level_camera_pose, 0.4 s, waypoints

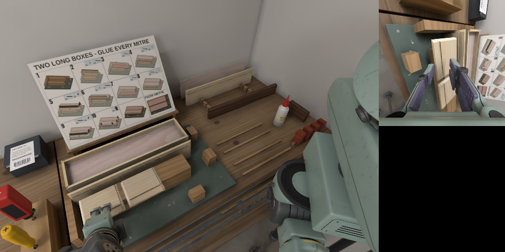R -228 563 215, -35 71 61, -27 -70 66, 34. Base. Camera 693, -1 71 70, 100 1 0
R443641304465571561473430566034 B500500500

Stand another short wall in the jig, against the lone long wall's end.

R443641302465570563465428560034
